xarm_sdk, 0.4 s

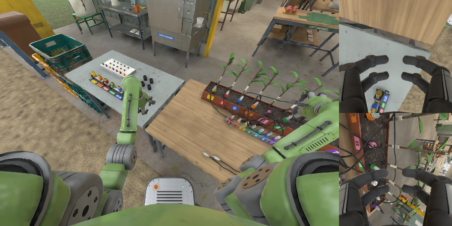R 456 -654 1087, 64 -47 -61, 58 -23 78, 24, tips 18 -20 130, 18 20 131, -18 20 130, -18 -20 131. L 564 153 929, 25 -7 -97, -90 35 -26, 24, tips 19 20 131, 18 -20 131, -18 -20 131, -18 20 130. Base. Head 0 55. Camera 105 -2 1521, 57 0 -82, 0 -100 0
right.set_servo_cartesian([456.4, -654.5, 1086.7, 127.9, 7.3, 59.0])
right.set_gripper_position(161)
right.move_thumb(18.2, -20.1, 130.5)
right.move_index(18.4, 19.8, 130.6)
right.move_middle(-18.4, 20.1, 130.5)
right.move_ring(-18.4, -20.0, 130.8)
left.set_servo_cartesian([564.5, 153.1, 929.0, -165.1, 1.4, -110.9])
left.set_gripper_position(164)
left.move_thumb(18.6, 19.9, 130.6)
left.move_index(18.4, -20.3, 130.6)
left.move_middle(-18.4, -20.4, 130.7)
left.move_ring(-18.4, 19.8, 130.1)
base.move(0.0, 0.0, 0.0)
head.move(0.1, 54.9)

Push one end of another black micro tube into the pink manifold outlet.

right.set_servo_cartesian([373.1, -703.6, 1049.8, 139.9, 27.7, 61.8])
right.set_gripper_position(162)
right.move_index(18.4, 20.0, 130.7)
right.move_middle(-18.4, 19.6, 130.8)
right.move_ring(-18.4, -20.2, 130.9)
left.set_servo_cartesian([529.8, 145.5, 879.2, -176.6, 0.1, -107.3])
left.move_thumb(18.4, 20.3, 130.2)
left.move_index(18.4, -20.7, 130.9)
left.move_middle(-18.4, -20.1, 131.3)
left.move_ring(-18.4, 20.4, 129.7)
base.move(0.0, 0.1, 0.0)
